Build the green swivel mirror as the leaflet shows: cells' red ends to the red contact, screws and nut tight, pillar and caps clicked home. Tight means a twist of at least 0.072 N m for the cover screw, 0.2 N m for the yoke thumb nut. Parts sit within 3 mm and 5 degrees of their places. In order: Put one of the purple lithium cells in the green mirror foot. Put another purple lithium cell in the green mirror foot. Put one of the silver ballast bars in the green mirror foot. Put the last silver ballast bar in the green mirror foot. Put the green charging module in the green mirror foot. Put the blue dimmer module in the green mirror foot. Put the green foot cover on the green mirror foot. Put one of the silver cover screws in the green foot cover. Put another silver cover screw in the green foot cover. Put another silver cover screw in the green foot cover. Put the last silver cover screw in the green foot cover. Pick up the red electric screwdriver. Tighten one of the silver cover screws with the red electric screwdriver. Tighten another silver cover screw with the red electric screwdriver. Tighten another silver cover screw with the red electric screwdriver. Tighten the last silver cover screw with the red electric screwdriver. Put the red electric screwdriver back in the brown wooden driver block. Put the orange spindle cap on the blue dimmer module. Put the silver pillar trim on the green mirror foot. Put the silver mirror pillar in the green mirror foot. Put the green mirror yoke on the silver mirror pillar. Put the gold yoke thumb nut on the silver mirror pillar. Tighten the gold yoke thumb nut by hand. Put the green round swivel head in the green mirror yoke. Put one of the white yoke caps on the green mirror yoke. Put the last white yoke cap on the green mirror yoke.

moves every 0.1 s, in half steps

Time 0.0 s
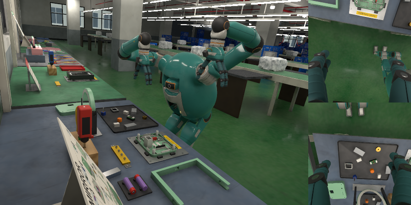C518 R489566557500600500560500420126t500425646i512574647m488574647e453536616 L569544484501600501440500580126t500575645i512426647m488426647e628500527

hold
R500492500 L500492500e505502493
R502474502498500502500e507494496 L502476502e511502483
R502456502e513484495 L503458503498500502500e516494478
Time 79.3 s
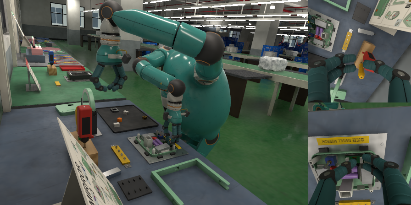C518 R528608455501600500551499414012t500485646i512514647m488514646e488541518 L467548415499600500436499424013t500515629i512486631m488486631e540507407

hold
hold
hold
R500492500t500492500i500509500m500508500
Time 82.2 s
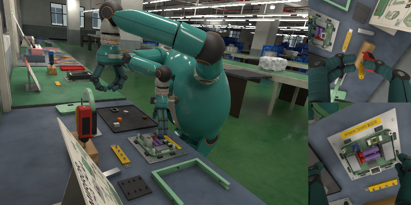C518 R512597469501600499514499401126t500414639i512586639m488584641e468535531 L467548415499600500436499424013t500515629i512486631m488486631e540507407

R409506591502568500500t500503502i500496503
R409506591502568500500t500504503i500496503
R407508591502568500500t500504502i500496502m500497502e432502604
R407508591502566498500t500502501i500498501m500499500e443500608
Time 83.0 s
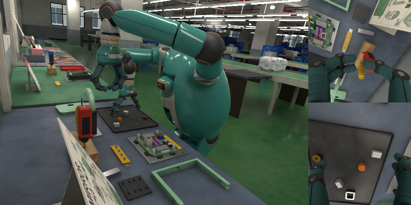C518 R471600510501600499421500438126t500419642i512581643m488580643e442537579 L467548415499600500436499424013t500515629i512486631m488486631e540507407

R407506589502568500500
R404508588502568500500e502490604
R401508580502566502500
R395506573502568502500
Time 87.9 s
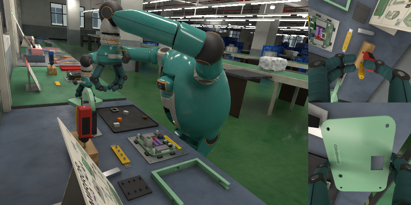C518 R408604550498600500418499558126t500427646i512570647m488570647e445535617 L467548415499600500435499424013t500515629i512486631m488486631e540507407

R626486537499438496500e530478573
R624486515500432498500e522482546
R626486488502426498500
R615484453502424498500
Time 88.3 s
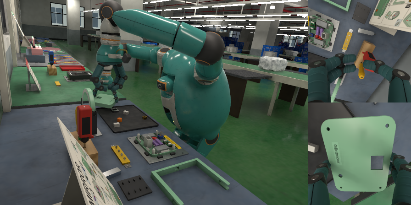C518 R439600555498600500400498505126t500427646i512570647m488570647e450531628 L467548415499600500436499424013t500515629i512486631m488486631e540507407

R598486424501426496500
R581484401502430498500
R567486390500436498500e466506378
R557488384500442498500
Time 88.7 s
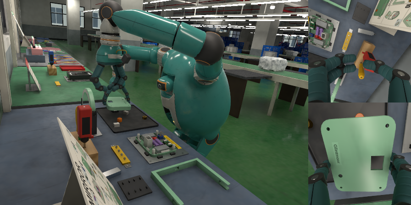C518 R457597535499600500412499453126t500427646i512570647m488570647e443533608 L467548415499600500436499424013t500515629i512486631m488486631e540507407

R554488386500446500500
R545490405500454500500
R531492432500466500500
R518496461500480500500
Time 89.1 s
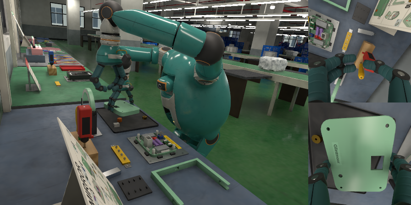C518 R467595514499600501433500426126t500427646i512570647m488570647e441534584 L467548415499600500436499424013t500515629i512486631m488486631e540507407

hold
hold
R498498500498500498500
hold
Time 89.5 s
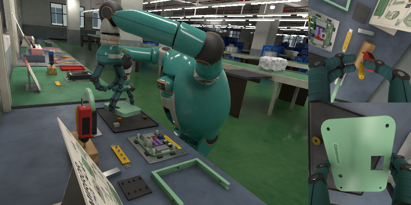C518 R467595512500600500436500423126t500427646i512570647m488570647e441534582 L467548415499600500435499424013t500515629i512486631m488486631e540507407

R500500500
B499502499
B498506497
B497509495
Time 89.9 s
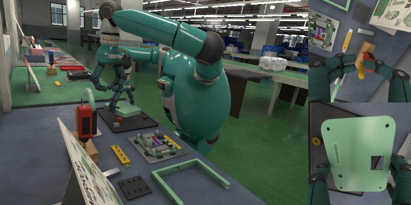C518 R468595512500600500435500424126t500427646i512570647m488570647e442534582 L467548415499600500435499424013t500515629i512486631m488486631e540507406

B496513494
B494516492
B493519491
B492522489
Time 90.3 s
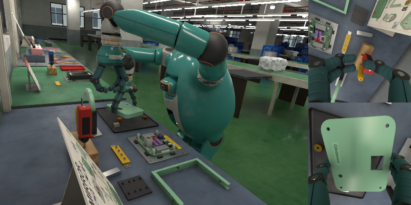C518 R472595508500600500434500425126t500427646i512570647m488570647e448534579 L469548411499600500433499425013t500515629i512486631m488486631e541507401

B491524488
B490527486
B490529485
B489532484
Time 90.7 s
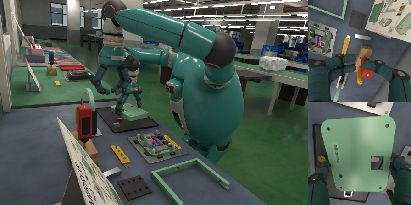C518 R478595503500600500431500428126t500427646i512570647m488570647e457534574 L471548406499600500431499428013t500515629i512486631m488486631e543507392

B489534483
B488535483
B487536482
B487537481
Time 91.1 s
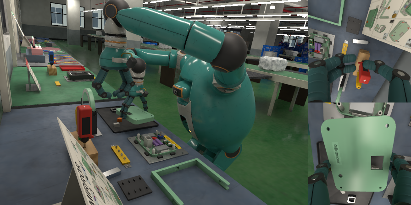C518 R486595495500600500427500431126t500427646i512570647m488570647e469534566 L474548398499600500427499431013t500515629i512486631m488486631e546507380

B487538481
B487539481
B487539480
B487538481
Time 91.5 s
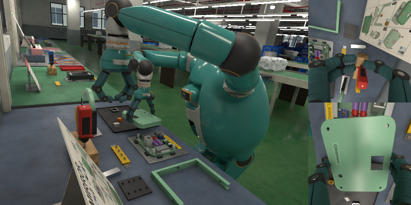C518 R495595483500600500423500437126t500427646i512570647m488570647e482534557 L477548388499600500423499437013t500515629i512486631m488486631e547507367

B487537481
B487537481
B487536482
B488534483
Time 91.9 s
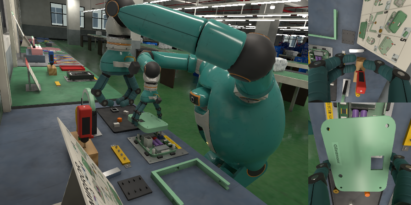C518 R503595474500600500419500441126t500427646i512570647m488570647e494534548 L479548379499600500419499441013t500515629i512486631m488486631e548507354

B489532484
B490530485
B490528486
B491525487
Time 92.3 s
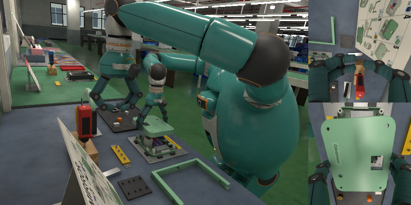C518 R508595465500600500416500445126t500427646i512570647m488570647e504534540 L480548372499600500416499445013t500515629i512486631m488486631e548507343

B492523489
B493520490
B494517492
B495513493
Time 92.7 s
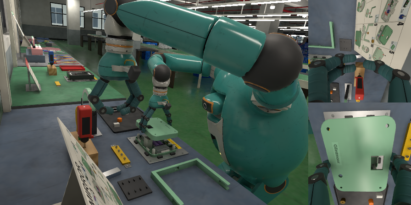C518 R512595460500600500415500447126t500427646i512570647m488570647e510534534 L481548367499600500415499447013t500515629i512486631m488486631e548507336

B496510495
B497507496
hold
hold
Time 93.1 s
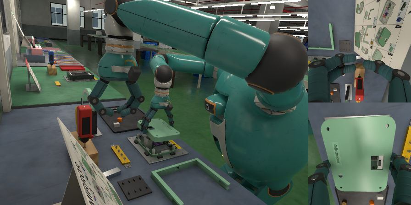C518 R514595457500600500414500449126t500427646i512570647m488570647e512534532 L482548365499600500414499449013t500515629i512486631m488486631e548507334

hold
R499518504 L500512518
R501538504500502500500 L500528537
R500546502 L499546562
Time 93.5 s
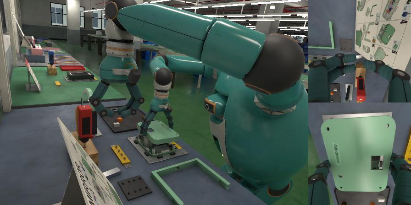C518 R514599458500600500414500449126t500427646i512570647m488570647e512537533 L482551369499600500414499449013t500515629i512486631m488486631e546507334

R498542500 L497558582
R500524500 L497566593500502500500
R500506500 L500570596
L500568594
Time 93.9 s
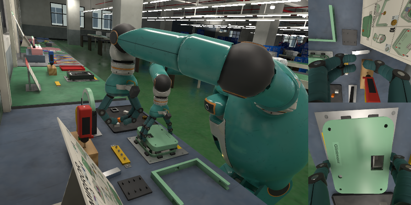C518 R513604458500600500414500449126t500427646i512570647m488570647e512540532 L481563386499600499414499449013t500515629i512486631m488486631e538512340

R500502502 L498568595502502500500e450522545
L497568593e451522549
L500566586e455526548
L499556564e467524538
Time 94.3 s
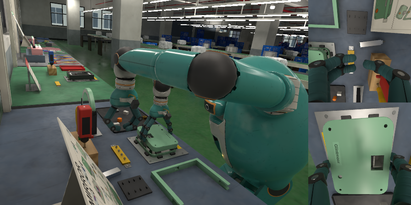C518 R513605458500600500414500449126t500427646i512570647m488570647e512540532 L481579407500600500413500450013t500515629i512486631m488486631e527517350

L500540537
L499520515500502500500
L501508504
hold
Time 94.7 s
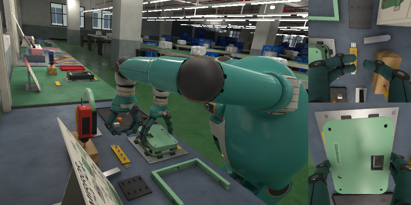C518 R513604458500600500414500449126t500427646i512570647m488570647e512540532 L481586414500600499413500451013t500515629i512486631m488486631e524520354

hold
R495504497498502500500
R491506494
R493506495500502500500
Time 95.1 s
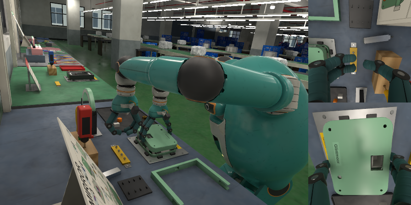C518 R512605457501600500413501450126t500426646i512570647m488570647e512540532 L481586414500600500413500451013t500515629i512486631m488486631e525519354

hold
hold
R498506498497500503500
hold
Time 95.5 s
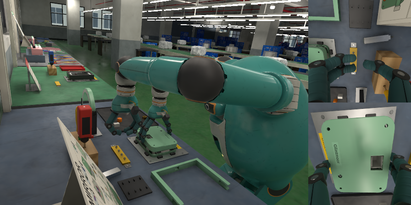C518 R512605457500600500413501451126t500426646i512570647m488569647e512541531 L481586414500600500413500451013t500515629i512486631m488486631e525520354

hold
hold
hold
hold
R500502500502500500500
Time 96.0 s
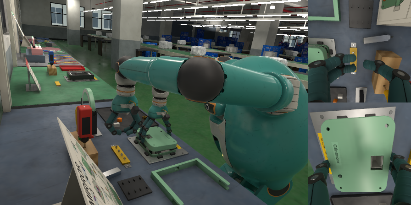C518 R512605457500600499413499451126t500426646i512570647m488569647e512541532 L481586414500600500413500451013t500515629i512486631m488486631e525519354

hold
hold
hold
R500504500
R500508500
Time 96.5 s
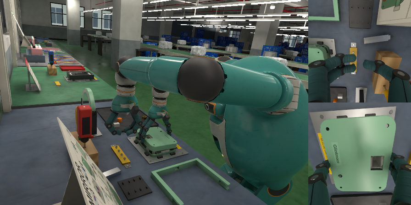C518 R512606457499600500413499451126t500426646i512570647m488569647e512541532 L481586414500600500413500451013t500515629i512486631m488486631e525519354

R500512500
R500514500
R500500500
R500498500
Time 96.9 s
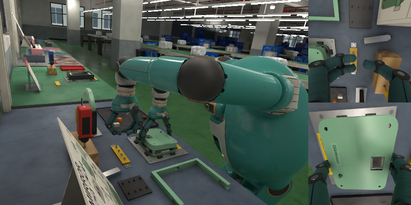C518 R512606457499600500413499451126t500426646i512570647m488569647e512541532 L481586414500600500413500451013t500515629i512486631m488486631e525520354

hold
hold
hold
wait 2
R500502500
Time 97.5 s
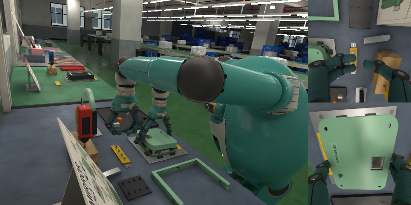C518 R512606457500600500413500451126t500426646i512570647m488569647e512541531 L481586414500600500413500451013t500515629i512486631m488486631e525519354

R498502500500498500500
R498504500
R498504500502498500500
R500504500
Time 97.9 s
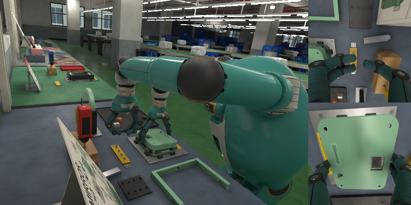C518 R512606457500600500414500449126t500426646i512570647m488569647e512541531 L481586414500600500413500451013t500515629i512486631m488486631e525519354

R500506500
hold
R500500500500500500500
hold
hold
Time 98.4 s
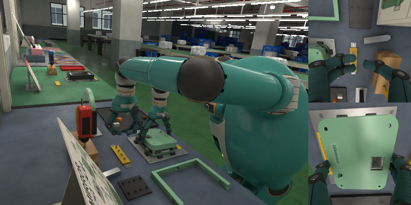C518 R512606457499600500414499449126t500426646i512570647m488569647e512541531 L481586414500600500413500451013t500515629i512486631m488486631e525520354

hold
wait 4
R498502498
R498504498500498500500
hold
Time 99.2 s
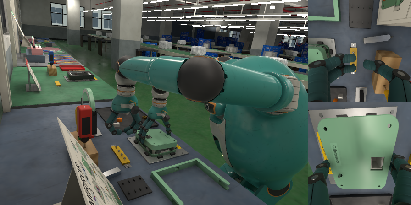C518 R512606457499600500414499449126t500426646i512570647m488569647e512541531 L481586414500600500413500451013t500515629i512486631m488486631e525519354

R500504500
R500506500
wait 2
R500500500
hold
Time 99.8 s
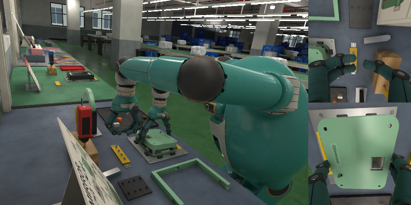C518 R512606457499600500414499449126t500426646i512570647m488569647e512541532 L481586414500600500413500451013t500515629i512486631m488486631e525520354

hold
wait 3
R498502498
hold
R498504498i500489503m500486504
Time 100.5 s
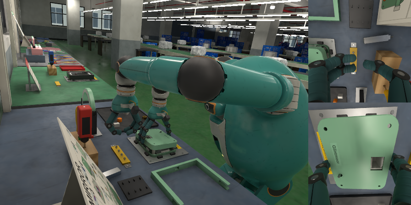C518 R512606457499600500414499449126t500426646i512570647m488569647e512541531 L481586414500600500413500451013t500515629i512486631m488486631e525519354

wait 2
R498506498
hold
R500500500
R498500500
R498500498
hold
